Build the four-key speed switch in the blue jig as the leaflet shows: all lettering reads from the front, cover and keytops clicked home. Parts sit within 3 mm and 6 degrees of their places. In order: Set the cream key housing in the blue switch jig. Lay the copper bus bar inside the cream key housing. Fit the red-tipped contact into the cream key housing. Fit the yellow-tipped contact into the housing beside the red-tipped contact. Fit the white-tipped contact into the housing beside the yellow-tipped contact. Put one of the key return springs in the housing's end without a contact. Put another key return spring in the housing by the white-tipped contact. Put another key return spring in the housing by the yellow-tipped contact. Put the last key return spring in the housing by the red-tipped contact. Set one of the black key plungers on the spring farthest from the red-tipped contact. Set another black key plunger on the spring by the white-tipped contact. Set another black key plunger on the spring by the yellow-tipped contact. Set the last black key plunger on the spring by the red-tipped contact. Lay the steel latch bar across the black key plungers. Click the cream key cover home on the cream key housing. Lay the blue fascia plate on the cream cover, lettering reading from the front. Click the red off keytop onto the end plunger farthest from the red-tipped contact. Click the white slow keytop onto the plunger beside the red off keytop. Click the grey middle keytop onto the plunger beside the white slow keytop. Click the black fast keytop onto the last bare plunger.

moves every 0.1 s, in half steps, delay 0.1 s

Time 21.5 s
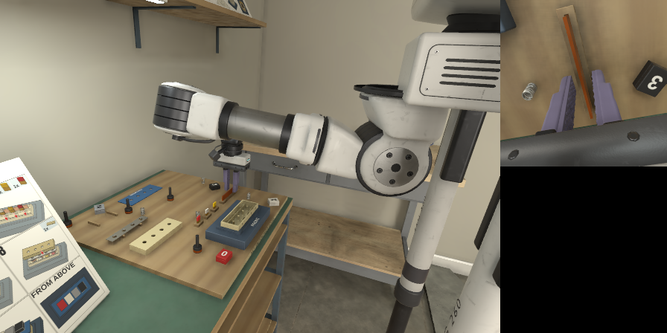C521 R488605468499600500407499538020e469526383

hold
hold
hold
hold
hold
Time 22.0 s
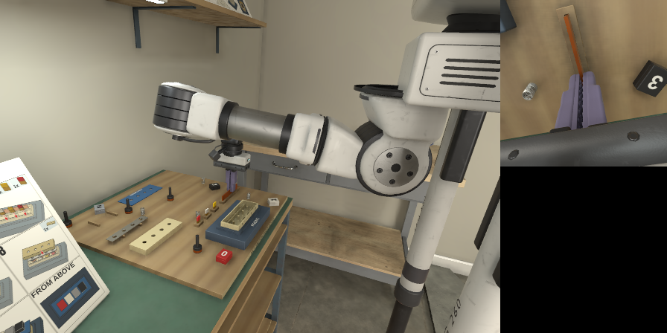C521 R488605468499600500407499538002e469526383

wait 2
R500482500
R500460497
R502434483
R505424462
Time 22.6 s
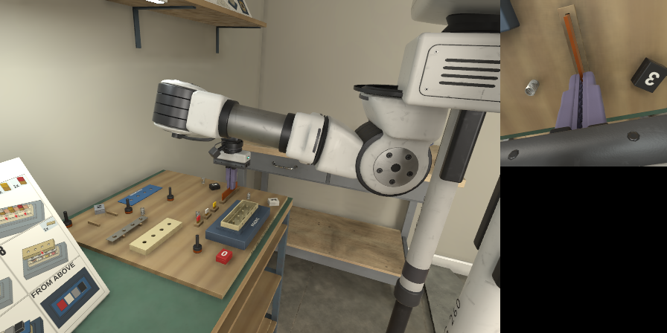C521 R488600468499600500407499538002e469522381

R508434431
R512454405
R514468388
R514474385
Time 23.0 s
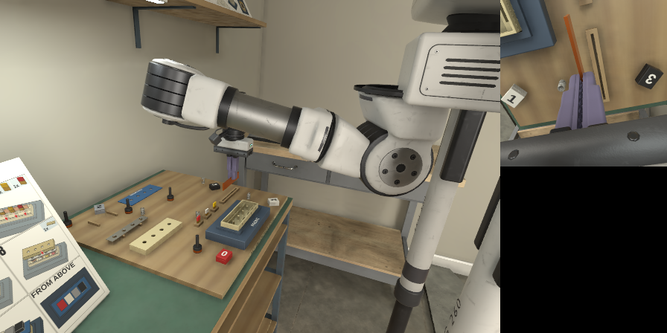C521 R490589456499600501407499538002e469515370

R514480385e507486388
R515490389e512492392
R513518412
R509544441
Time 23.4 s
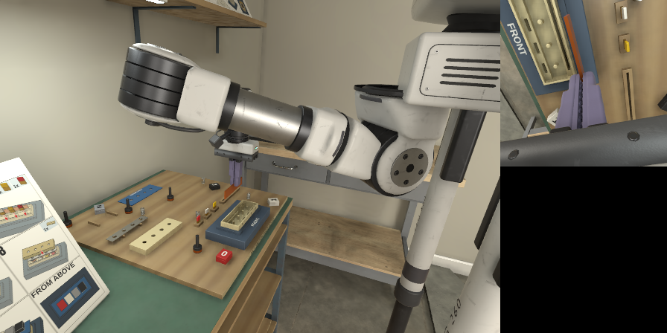C521 R493585430498600501407498538002e471511343

R504548473
R501536492
R502520499
R501512502
